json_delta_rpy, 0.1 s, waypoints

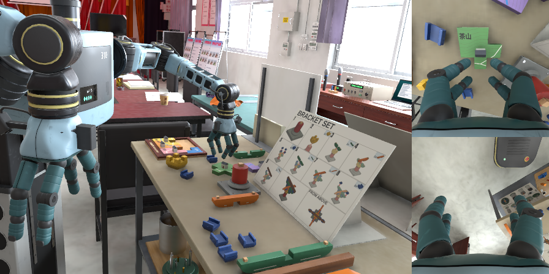R 269 -390 256, 0 0 -100, 0 100 0, 112, tips 19 -66 131, 19 66 131, -19 66 131, -19 -66 131. L 389 426 81, -1 0 -100, 84 -55 0, 32, tips 19 24 131, 19 -24 131, -19 -23 131, -19 23 131. Base. Camera 535 -786 503, -16 94 -29, 98 19 6

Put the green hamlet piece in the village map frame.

{"right": {"position": {"x": 0.2, "y": 0.0, "z": -0.1}}, "left": {"position": {"x": 0.7, "y": 0.1, "z": -5.5}, "rotation": {"roll": 0.1, "pitch": -0.2, "yaw": -0.2}, "thumb": {"thumb_x": 0.0, "thumb_y": -0.3, "thumb_z": 0.1}, "index": {"index_x": 0.0, "index_y": 0.1, "index_z": 0.1}, "middle": {"middle_x": 0.0, "middle_y": 0.7, "middle_z": 0.0}, "ring": {"ring_x": 0.0, "ring_y": 0.3, "ring_z": 0.1}}}
